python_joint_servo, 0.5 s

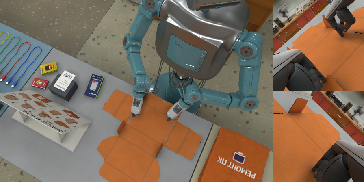R joints 22 16 -42 105 5 -73 35, 457 -73 856, 1 4 -100, 98 20 2, 0, tips 21 44 80, 17 50 125, 6 43 74. L joints 22 32 -56 123 6 -77 58, 375 85 870, -2 -12 -99, -99 14 0, 0, tips 21 -44 80, 18 -45 124, 6 -44 75. Torso joints 372. Base. Camera 800 155 2170, -32 -22 -92, -54 84 -1
right.servo_j([0.385, 0.283, -0.731, 1.824, 0.085, -1.277, 0.616])
right.gripper.move(0.000)
right.move_thumb(0.021, 0.044, 0.080)
right.move_index(0.017, 0.050, 0.125)
right.move_middle(0.006, 0.043, 0.074)
left.servo_j([0.383, 0.554, -0.971, 2.144, 0.102, -1.352, 1.012])
left.gripper.move(0.000)
left.move_thumb(0.021, -0.044, 0.080)
left.move_index(0.018, -0.045, 0.124)
left.move_middle(0.006, -0.044, 0.075)
torso.move(0.372)
base.move(0.000, 0.000, 0.000)

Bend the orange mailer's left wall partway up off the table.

right.servo_j([0.380, 0.280, -0.738, 1.795, 0.083, -1.266, 0.616])
right.move_index(0.015, 0.062, 0.127)
left.servo_j([0.496, 0.590, -0.879, 2.018, 0.287, -1.280, 0.901])
left.move_thumb(0.022, -0.045, 0.080)
left.move_index(0.017, -0.048, 0.124)
left.move_middle(0.006, -0.043, 0.074)
